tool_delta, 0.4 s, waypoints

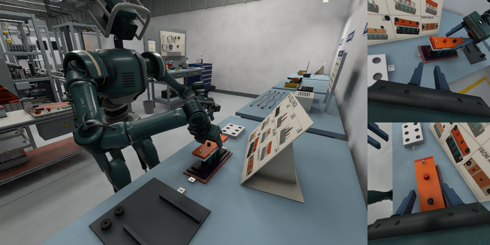R 113 333 599, 39 77 51, 80 0 -61, 67. L 130 305 801, 22 59 -77, -90 -19 -40, 28. Base. Camera 428, 0 38 92, 100 -1 0

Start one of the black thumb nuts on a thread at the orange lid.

R510498466501498494500 L500500500 B500500500
